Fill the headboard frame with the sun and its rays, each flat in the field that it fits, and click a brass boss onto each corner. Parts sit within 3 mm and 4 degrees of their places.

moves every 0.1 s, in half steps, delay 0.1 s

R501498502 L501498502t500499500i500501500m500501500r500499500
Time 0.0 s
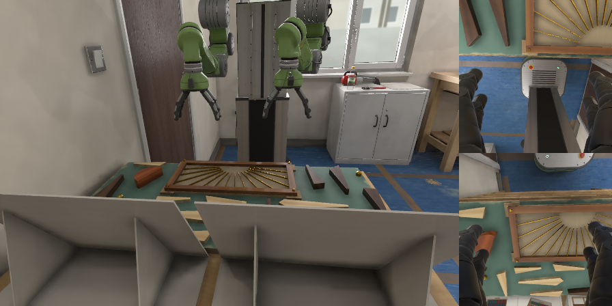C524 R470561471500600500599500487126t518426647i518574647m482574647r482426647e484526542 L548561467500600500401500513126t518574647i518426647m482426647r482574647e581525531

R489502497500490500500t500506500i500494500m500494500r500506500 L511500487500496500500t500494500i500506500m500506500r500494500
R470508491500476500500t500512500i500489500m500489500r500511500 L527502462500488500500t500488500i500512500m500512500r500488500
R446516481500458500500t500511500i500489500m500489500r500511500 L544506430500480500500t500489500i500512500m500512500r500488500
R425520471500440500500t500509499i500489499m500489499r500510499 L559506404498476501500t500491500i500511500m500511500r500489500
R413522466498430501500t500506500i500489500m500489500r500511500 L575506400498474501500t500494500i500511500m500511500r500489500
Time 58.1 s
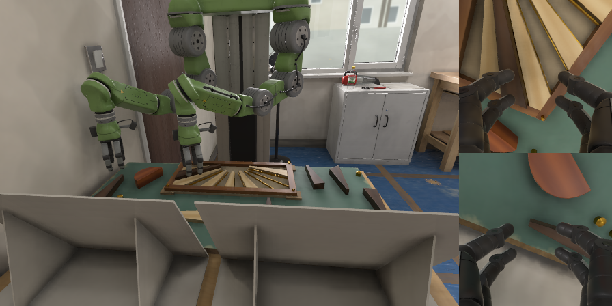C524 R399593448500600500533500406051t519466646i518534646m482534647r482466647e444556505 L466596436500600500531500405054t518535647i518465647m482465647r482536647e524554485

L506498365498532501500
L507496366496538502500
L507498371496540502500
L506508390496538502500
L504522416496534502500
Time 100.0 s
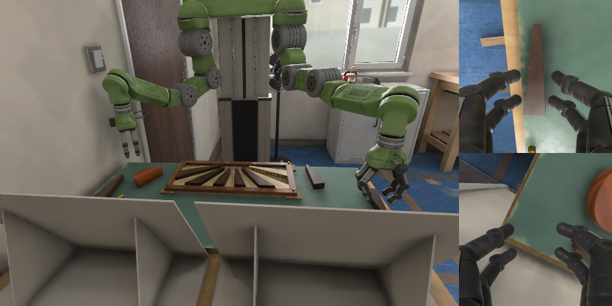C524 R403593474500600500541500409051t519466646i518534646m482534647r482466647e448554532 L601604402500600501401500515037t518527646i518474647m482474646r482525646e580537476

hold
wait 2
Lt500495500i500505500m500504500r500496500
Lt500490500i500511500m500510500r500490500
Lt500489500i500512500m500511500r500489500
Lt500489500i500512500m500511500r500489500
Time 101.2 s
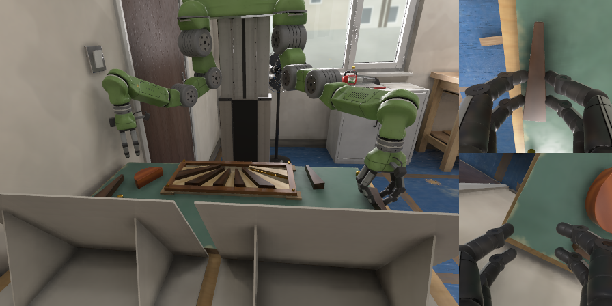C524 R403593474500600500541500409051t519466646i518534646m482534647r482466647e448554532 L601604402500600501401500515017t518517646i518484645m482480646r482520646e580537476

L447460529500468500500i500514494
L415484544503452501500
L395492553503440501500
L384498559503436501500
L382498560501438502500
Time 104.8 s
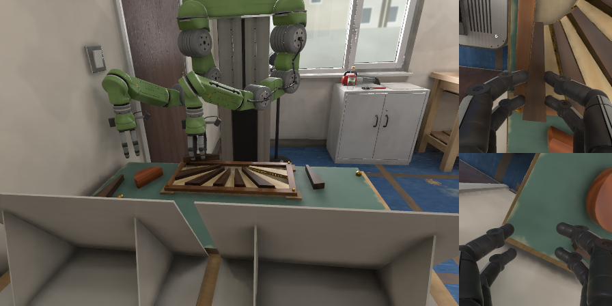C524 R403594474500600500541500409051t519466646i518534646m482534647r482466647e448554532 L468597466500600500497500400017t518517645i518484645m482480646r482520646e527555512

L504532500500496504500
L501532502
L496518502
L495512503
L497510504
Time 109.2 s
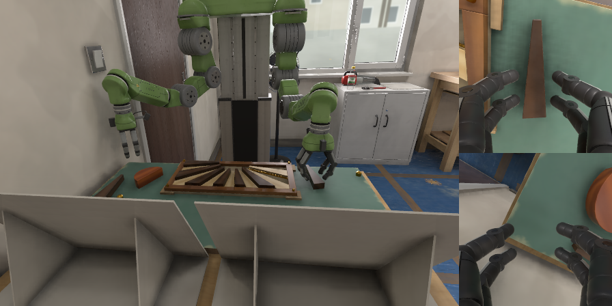C524 R403593474500600500541500409051t519466646i518534646m482534647r482466647e448555532 L568606438500600500600500504036t518526646i518473646m482473646r482527646e563567511

Lt500489500i500511500m500512500r500488500
Li500508500m500501500r500499500
L501498502t500498498i500503498m500507497r500493497
L499492503t500494496i500510495m500515494r500485494
L501460502t500489494i500517492m500522491r500479491
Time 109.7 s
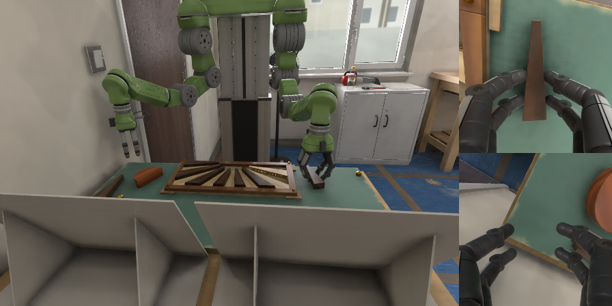C524 R403593474500600500541500409051t519466646i518534646m482534647r482466647e448554532 L568606438500600500600500504019t518517646i518482646m482479647r482521647e563566512

L496430502500498500500
L480434504500482500500t500490496i500515494
L456462511500462500500
L428486514500440500500
L411494517500422500500
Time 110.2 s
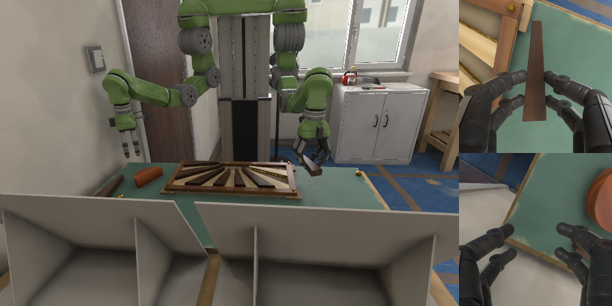C524 R403593474500600500541500409051t519466646i518534646m482534647r482466647e448554532 L562595439500600499598500521017t518516645i518483645m482480646r482520646e562560511

L403498519501416502500
L405500527501414502500
L423500551501410502500
L445500574501410502500
L463506575501422502500
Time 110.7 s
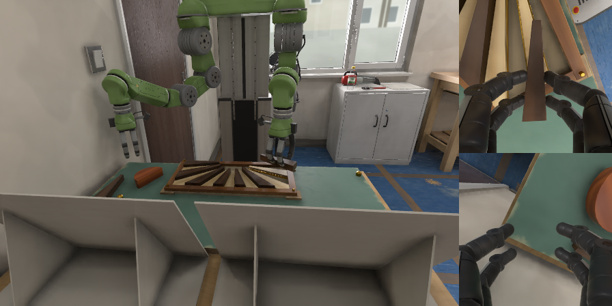C524 R403594474500600500541500409051t519466646i518534646m482534647r482466647e448554532 L539595447501600500556500583017t518516645i518483645m482480646r482520646e556560516

L474512560501440502500
L487512535501466502500
hold
hold
hold
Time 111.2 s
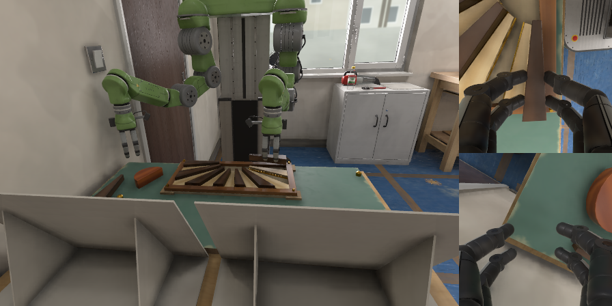C524 R403593474500600500541500409051t519466646i518534646m482534647r482466647e448554532 L534597457500600500523500597017t518516645i518483645m482480646r482520646e557562525

L498516501
L496532502499500498500e499520503
L503532501
L508520502
L508512502
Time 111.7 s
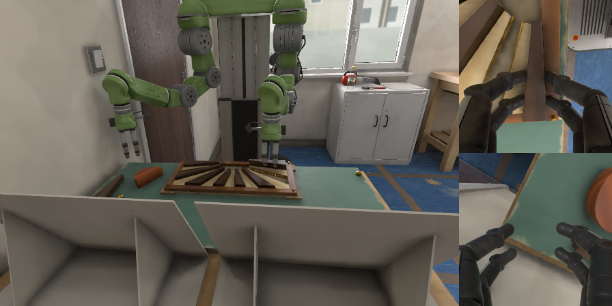C524 R403594474500600500541500409051t519466646i518534646m482534647r482466647e448555532 L534602457501600500523500597017t518516645i518483645m482480646r482520646e557565526

L505510502
L503506501
hold
hold
hold
R501500490500494500500 L503504501t500495498i500508497m500510497r500490497
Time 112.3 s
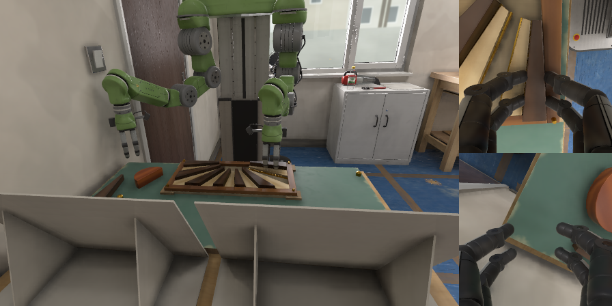C524 R403593474500600500541500409051t519466646i518534646m482534647r482466647e448555532 L535604457501600500523500597017t518516645i518483645m482480646r482520646e557567526

R499500478500488500500 Lt500499500i500501500m500501500r500499500
R496502463500482500500e487488475 Lt500501500i500499500m500499500r500501500
R494504455500478500500e485486469 Lt500501500i500498500m500498500r500501500
R495504450498472501500e483490466 Lt500502500i500498500m500498500r500502500
R495504450498468501500e485492465 L504498503t500503500i500497500m500497500r500503500
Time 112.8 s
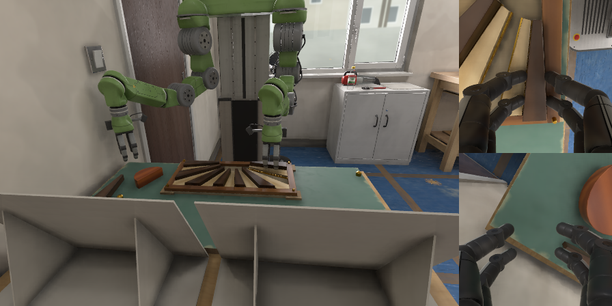C524 R402594467500600500551500414051t519466646i518534646m482534647r482466647e445552527 L535604457501600500523500597021t518518646i518482646m482479646r482521646e557567526

R496502452498468501500 L504470503t500508500i500493500m500492500r500507500
R495502453498468501500 L504444498t500508501i500493501r500507501
R495502453498468501500 L513452477501504502500m500496501r500503501
R495500453498468501500 L526478456501510502500i500497501m500500501
R495500450498468501500 L545496437499518503500m500501500r500499500
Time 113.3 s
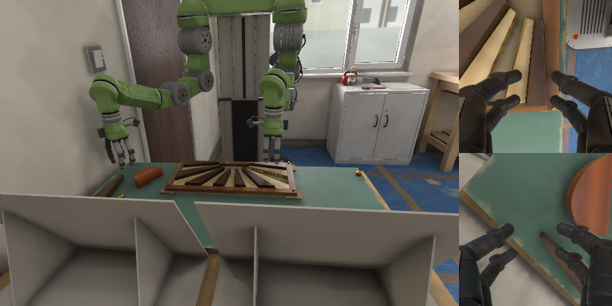C524 R400596454500600500573500432051t519466646i518534646m482534647r482466647e441550517 L536596455501600500524500597036t518526646i518474646m482471646r482528647e557561524

R495500450498468501500 L565500435498520501500
R494498451498468501500 L593500461500518500500i500499500
R495496453498466501500 L613498493499516498500
R496496455498466501500 L623498512497514499500
R496496455498466501500 L623498517497512499500
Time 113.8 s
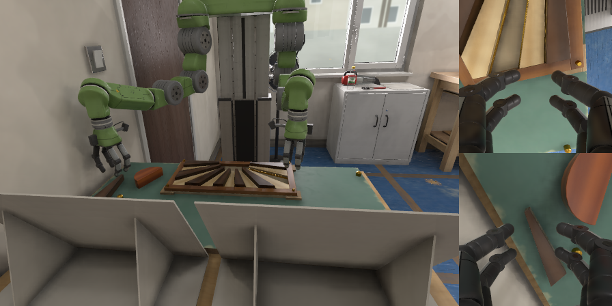C524 R398596441500600501589500455051t519466646i518534646m482534647r482466647e437545507 L554596444499600501539500592038t518527647i518473647m482473646r482527647e560559516

R495496453498466501500 L623500517499512498500
R495500453498466501500 L621498513501512497500
R496510459498472501500 L623494512501512497500
R497522470498478501500 L621488513501512497500
R499530485498488501500 L603488514499510498500
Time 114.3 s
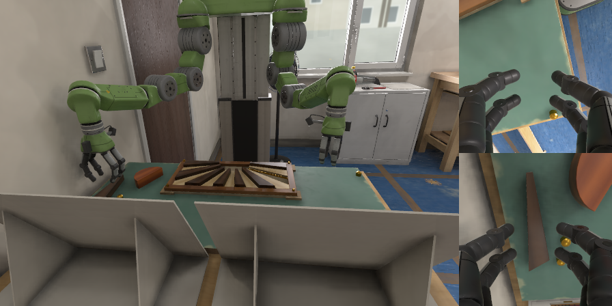C524 R397597429500600501599500483051t519466646i518534646m482534647r482466647e433539497 L585595447499600500549501587039t518527647i518473647m482473646r482527647e567557518

R499530498 L576488511499508498500
R500520504 L541492507
L515496503
hold
hold
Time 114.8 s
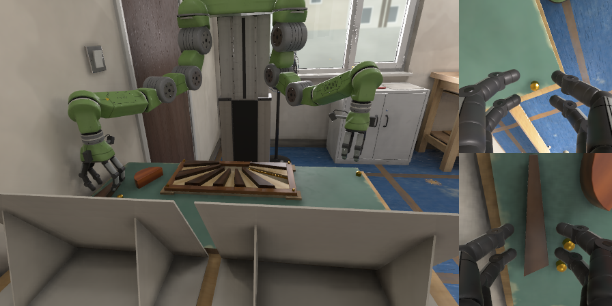C524 R397603427500600500599500488051t519466646i518534646m482534647r482466647e433541495 L602593449499600500554501584039t518527647i518473647m482473646r482527647e572554516

hold
R501498502
hold
L500500504
hold
L499498503
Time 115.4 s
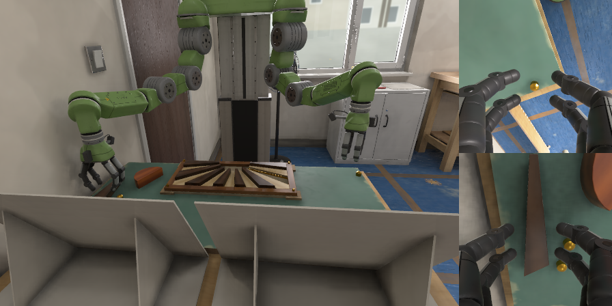C524 R397603427500600500599500488051t519466646i518534646m482534647r482466647e433541495 L602594449500600500553500584039t518527647i518473647m482473646r482527647e572554516

hold
hold
R501514502t500505501i500495501m500494500r500506500
R502526499t500511501i500489501m500488500r500511500
R502522499t500512500i500488500m500488500r500512500
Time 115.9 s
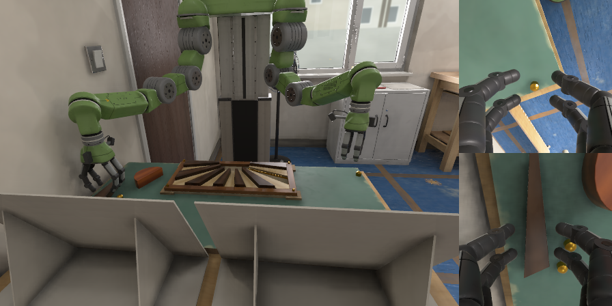C524 R397605427500600500599500488046t519469647i518532647m482531647r482468647e433541495 L602593449500600500553500584039t518527647i518473647m482473646r482527647e571554516

Rt500513500i500487500m500487500r500513500
Rt500513500i500487500m500487500r500513500
Rt500504500i500496500m500497499r500503499
R502498504t500504497i500493496m500489495r500510496
R502494504t500509494i500485492m500481491r500518492
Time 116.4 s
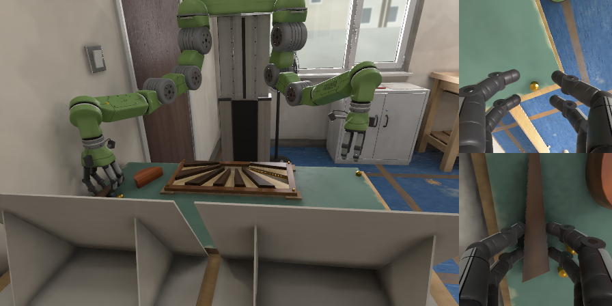C524 R397606426500600500599500488023t519481648i518520648m482523648r482477648e433542495 L602593449500600500553500585039t518527647i518473647m482473646r482527647e571554516

R501460502t500513494i500481491m500477490r500522491
R504428503i500483494m500478492
R528432505498498501500i500484494
R560460510500496500500m500479492r500521492
R596484513502494499500
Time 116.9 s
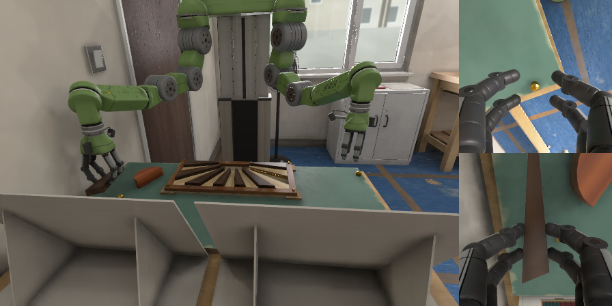C524 R400596427500600499599500489021t519482646i518518646m482522647r482478647e434540496 L602593449500600500553500585039t518527647i518473647m482473646r482527647e571554516

R619494513502492499500
R631500515502488499500
R634498516502486499500
R633498518502482499500
R632498517501478497500
